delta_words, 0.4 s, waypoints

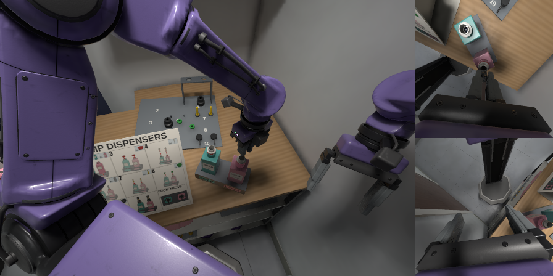R 274 389 135, -22 88 -42, -89 0 46, 94. L 112 472 303, -1 100 1, 84 0 54, 14. Base. Head 28 54. Camera 700, 0 81 59, 100 0 0

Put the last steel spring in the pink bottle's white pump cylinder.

R right 0 L down 33 near 2 tipaway 3 tipleft 2 close 5 B500500500
